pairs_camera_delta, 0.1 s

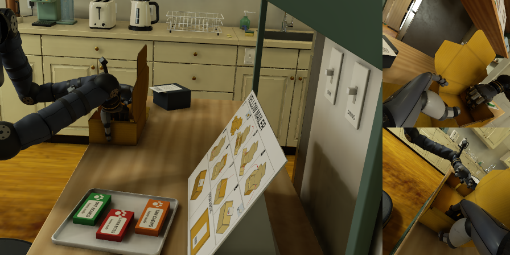R -257 21 1414, -5 92 40, 6 -39 92, 25, tips 15 26 124, 21 65 125, 4 66 124, -12 66 121, -28 65 109. L -250 -93 1596, -3 55 -83, -100 4 6, 64, tips 25 -13 126, 23 -91 127, 11 -95 125, -10 -40 59, -21 -39 54. Base. Camera 1425, 5 -93 -35

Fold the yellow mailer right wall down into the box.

R: position x=+0 y=+0 z=+2 rotation rx=-0.1 ry=-0.2 rz=+0.1 grip=-16 thumb thumb_x=+1 thumb_y=+9 thumb_z=-2 index index_x=+0 index_y=-1 index_z=+0 middle middle_x=+0 middle_y=+1 middle_z=+0 ring ring_x=+0 ring_y=-1 ring_z=+0 little little_x=+0 little_y=+0 little_z=+0 | L: position x=-1 y=+9 z=+3 rotation rx=+0.2 ry=-0.2 rz=+0.9 grip=+13 thumb thumb_x=-10 thumb_y=+12 thumb_z=-1 index index_x=+0 index_y=-3 index_z=-1 middle middle_x=-4 middle_y=+0 middle_z=+0 ring ring_x=+0 ring_y=-1 ring_z=+0 little little_x=+0 little_y=-1 little_z=-1 | base forward=+0 left=+0 turn_left=+0.0
